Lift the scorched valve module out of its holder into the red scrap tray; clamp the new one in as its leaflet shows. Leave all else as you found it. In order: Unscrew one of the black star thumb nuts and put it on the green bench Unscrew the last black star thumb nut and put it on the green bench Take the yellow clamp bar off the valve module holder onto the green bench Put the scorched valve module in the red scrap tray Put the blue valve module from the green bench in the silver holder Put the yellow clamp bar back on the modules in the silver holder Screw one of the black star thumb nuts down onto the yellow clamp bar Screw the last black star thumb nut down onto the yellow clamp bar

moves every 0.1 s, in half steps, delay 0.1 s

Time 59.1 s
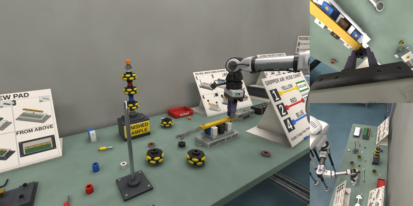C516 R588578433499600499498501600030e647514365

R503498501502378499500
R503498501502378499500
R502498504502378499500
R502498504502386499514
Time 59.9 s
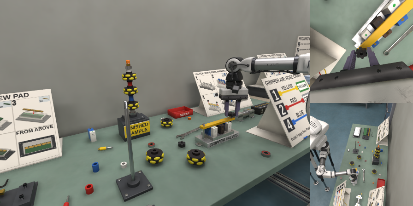C516 R589578433500600500401500511041e648517365

hold
R499502498500508500500
R500502500500546500500e502506499
R500500500501588502500
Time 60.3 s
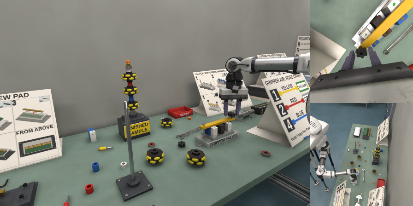C516 R588578433500600500401500517040e648517365

R500500500501610502500
R500500500500614500500
R500500500500616500500
R500500500500616500500
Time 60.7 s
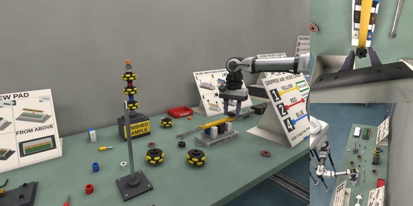C516 R588578433500600500442500582040e648516365

R500500500501616502500
R500498500501614502500
R500500500501614502500
R500500500500616500500
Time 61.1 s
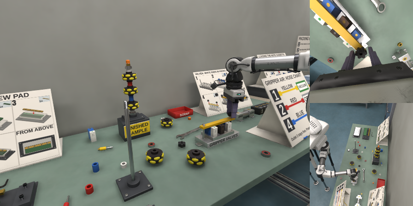C516 R588578433500600500512500599040e647514365

R500500500500616500500e498494501
R500500500501614502500
R500500500501614502500
R500500500500616500500
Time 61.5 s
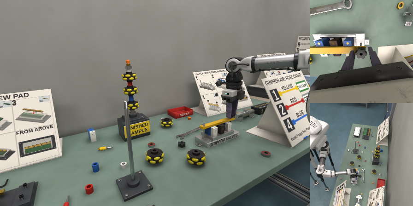C516 R588578433500600500582500557040e647512365

R500500500500616500500
R500500500501614502500
R500500500501614502500
R500500500498616501500
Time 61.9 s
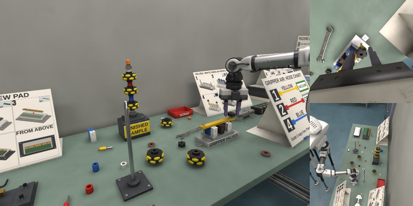C516 R589578433500600501597500477040e647509365

R500500500500616500500
R500500500500606500460e497488499
R499500498501568502500
hold
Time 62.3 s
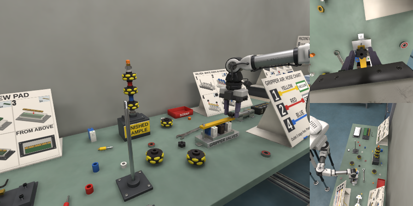C516 R589578433500600500549500413040e646506365

R500498500500504500500
hold
hold
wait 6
R501496502499450498500
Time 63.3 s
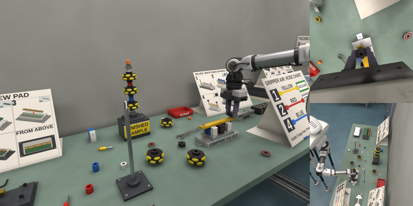C516 R588578433500600501539501408029e646505364

R501496502499400498500
R501496502499380498500
R501496502499378498500
R501496502501376497500
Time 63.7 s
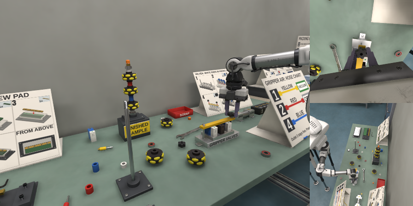C516 R588578433499600500588501452029e647509365

R501496502501376497500
R501496502501378497500
R501496502501378497500
R501496502501376497500
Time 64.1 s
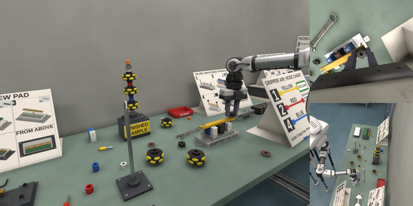C516 R588578433499600500596501528029e647511365

R501496502504376498500
R501496502504378498500
R503496501504378498500
R501496502504378498500
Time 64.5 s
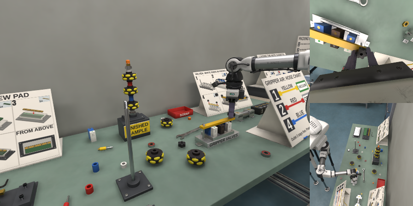C516 R588578433499600499538501593029e647513365

R501496502504378498500
R501496502502378499500
R501496502502376499500
R501496502502376499500
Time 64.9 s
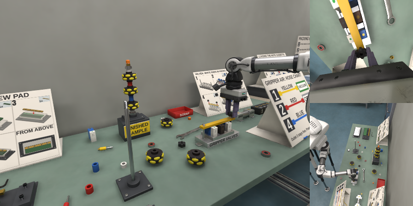C516 R588578433500600499442501582029e647516365

R501496502502378499500
R501496502503378501500
R501496502503386501514
R501496502503426501511
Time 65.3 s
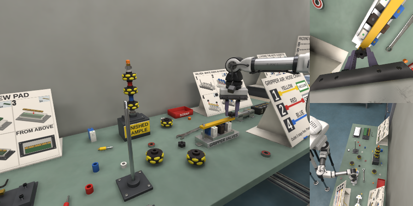C516 R588578433500600499400500507029e648517365

hold
hold
hold
hold
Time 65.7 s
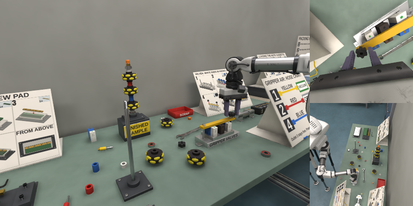C516 R589578433500600500401500485040e648517365

R500502500500508500500
R500500500500546500500e500502500
R500500500500588500500
R500500500500610500500
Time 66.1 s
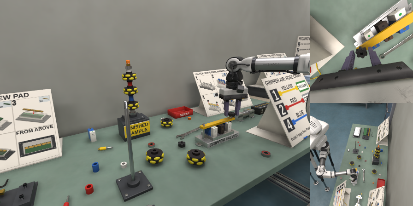C516 R589578433500600500400500507040e648517365

R500500500501616502500
R500500500501616502500
R500500500500614500500e500498500
R500500500500614500500
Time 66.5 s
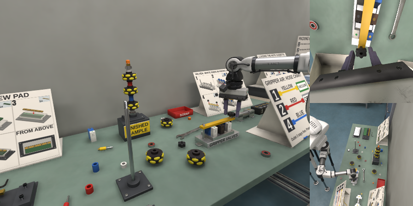C516 R589578433500600501431499572040e648516365

R500500500501616502500
R500500500501616502500
R500500500501616502500
R500500500501614502500
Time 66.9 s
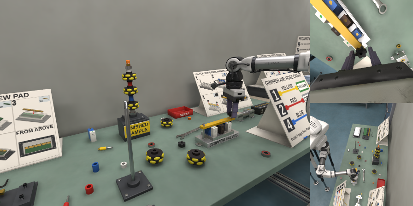C516 R589578433500600500507500600040e647515365

R500500500500614500500
R500500500498616501500
R500500500501616502500
R500500500501614502500
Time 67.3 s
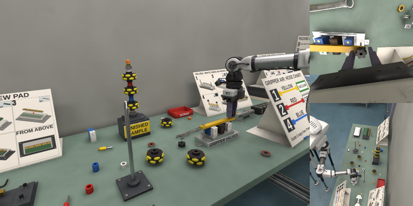C516 R589578433500600500579500561040e647512365

R500500500500614500500e498494501
R500500500500616500500
R500500500500616500500
R500500500501614502500
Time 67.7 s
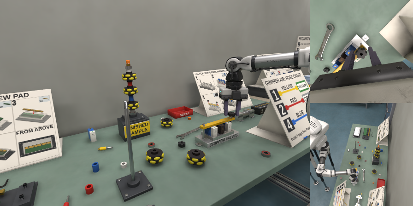C516 R589578433500600500598500481040e647510365

R499500498501606502460
R500500500500568500500
R500500500500526500500
R500500500
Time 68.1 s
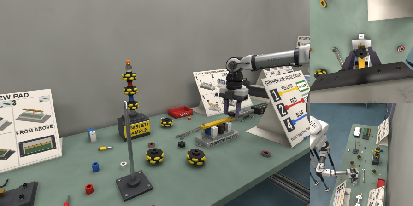C516 R589578433500600501563500422040e646507365

hold
hold
R500500500500492500500
R500500500500450500500
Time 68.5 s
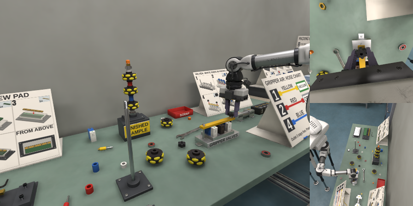C516 R589578433500600501562500421029e646506364

R500500500500406500500
R500500500499384498500
R500500500499378498500
R500500500499376498500
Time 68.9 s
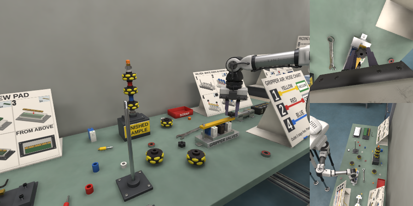C516 R588578433500600500594500466029e647509365

R500500500499378498500
R502500499501378497500
R502500499501378497500
R502500499501378497500
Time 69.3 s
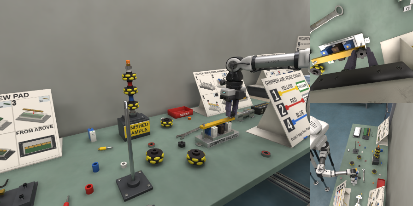C516 R588578433499600500585501552029e647512365

R503500501501378497500
R503500501501376497500
R503500501503376496500
R503500501503378496500
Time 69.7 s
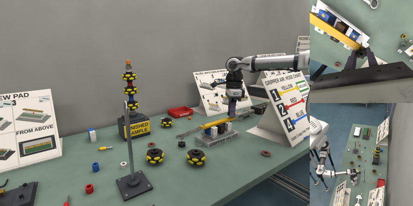C516 R588578433499600499513501599029e647514365

R503500501504378498500
R504500503502378499500
R504500503502378499500
R502500504502378499500
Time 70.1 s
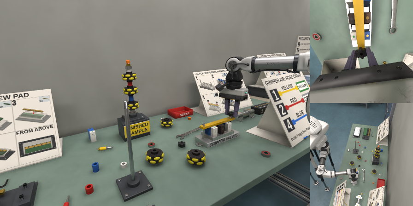C516 R588578433499600499431500572029e647516365

R502500504502378499500
R502500504502378499500
R502500504502386499514
R502500504503426501511
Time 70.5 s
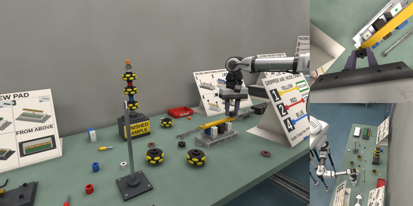C516 R588578433500600499400500491029e648517365

hold
hold
hold
hold
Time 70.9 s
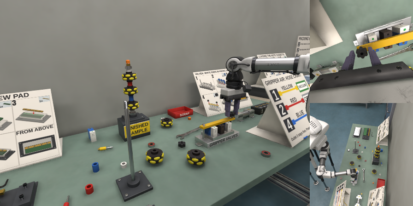C516 R589578433500600500408500460040e648518365

hold
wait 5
R500500500500546500500e500502500
R500500500500592500500
R500500500500612500500
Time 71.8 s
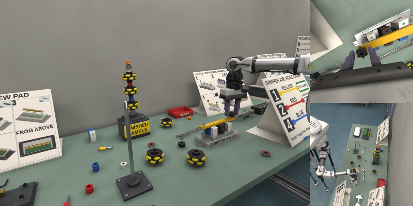C516 R589578433500600500402500481040e648518365

R500500500500614500500
R500502500501616502500e500498500
R499502498501616502500
R499500498501616502500
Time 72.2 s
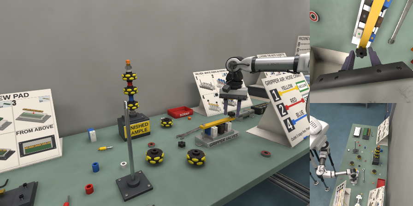C516 R589578433500600500420500560040e648517365

R500500500500614500500
R500500500498614501500
R500500500501616502500
R500500500501616502500
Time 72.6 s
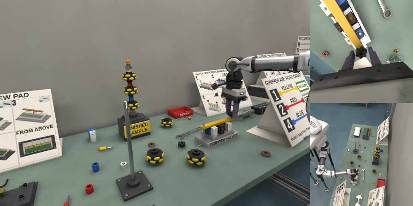C516 R588578433500600500492500600040e647515365

R500500500501614502500e498494501
R500500500500614500500
R500500500500616500500
R500500500500616500500
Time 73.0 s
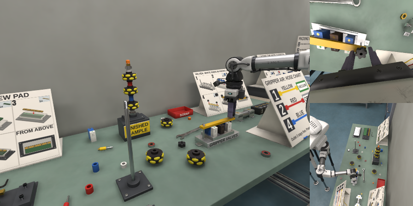C516 R589578433500600500569500573040e647513365

R500500500501614502500
R500500500501614502500e501494497
R500500500500616500500
R500500500500616500500
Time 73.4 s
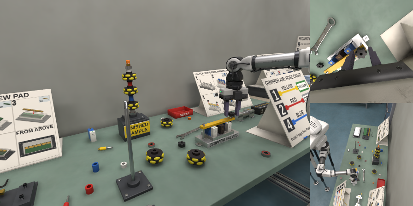C516 R589578433500600500600500497040e647510365

R500500500500608500460
R500500500501568502500
hold
R500500500500504500500
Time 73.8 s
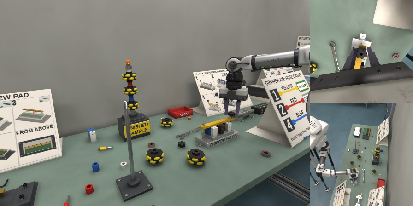C516 R588578433500600501580501440030e646508365

hold
hold
R500498500500492500500
R500498500500454500500
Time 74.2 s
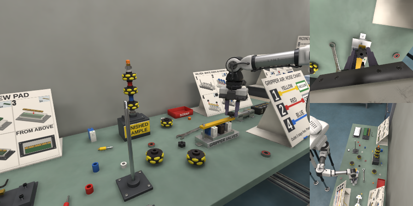C516 R588578433500600500580501440029e646508364

R500498500499412498500
R500498500499390498500
R500498500499386498500
R500498500499386498500
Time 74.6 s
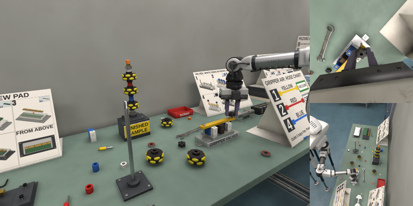C516 R588578433499600500600501498029e647510365

R502498499501386497500
R502496499501386497500
R502496499501386497500
R502496499501386497500
